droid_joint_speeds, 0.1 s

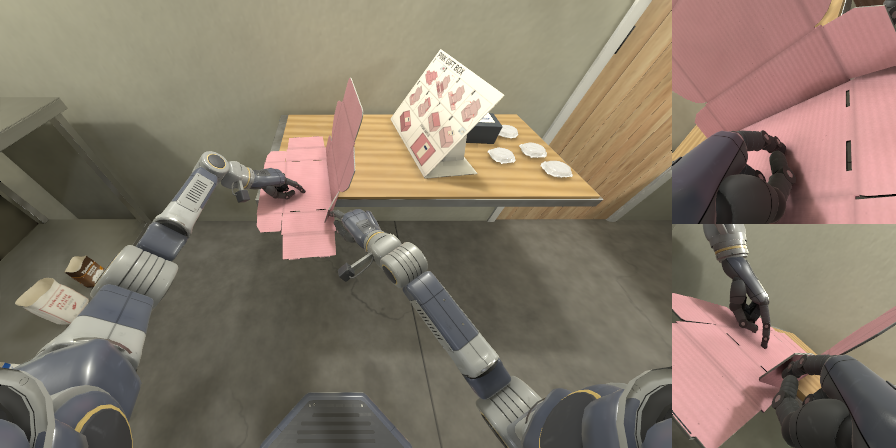R joints 45 22 -74 103 9 -41 13, 541 -24 783, 46 23 -86, 77 39 51, 0, tips 33 78 94, 28 108 122, 6 41 64, -10 38 58, -22 37 54. L joints 24 65 -52 34 92 -62 -68, 692 163 766, 14 -22 -97, -53 81 -25, 0, tips 33 -78 94, 29 -110 121, 5 -40 64, -10 -38 59, -22 -38 55. Torso joints 455. Base. Head 0 49. Camera 110 -1 1314, 66 0 -75, 0 -100 0

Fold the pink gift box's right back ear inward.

[-1.46, 0.36, 0.72, -0.40, -1.23, -0.64, 1.51, 1.00, 0.000, 0.000, 0.000, 0.010, 0.017, -0.006, 0.000, 0.000, 0.000, 0.000, 0.000, 0.000, 0.000, 0.000, 0.000, 0.00, 0.00, 0.00, 0.00, 0.00, 0.00, 0.00, 1.00, 0.000, 0.000, 0.000, 0.000, 0.000, 0.000, 0.000, 0.000, 0.000, 0.000, 0.000, 0.000, 0.000, 0.000, 0.000, 0.000, 0.000, 0.000, 0.00, 0.00, 0.00]
